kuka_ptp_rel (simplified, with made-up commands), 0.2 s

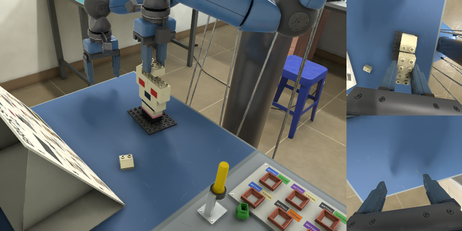R joints 16 -13 98 0 -86 83, 339 -290 58, 0 0 -100, 99 -16 0, 80. L joints -51 3 104 0 -107 132, 317 -73 178, 0 0 -100, -99 15 0, 31. Torso joints 820. Base. Camera 785 457 539, -58 -55 -59, -72 69 7

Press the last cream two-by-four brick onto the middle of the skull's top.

L: PTP_REL {A1 -0.07, A2 -0.20, A3 -1.62, A4 -0.01, A5 1.82, A6 0.06}
L: GRIP(0.3)
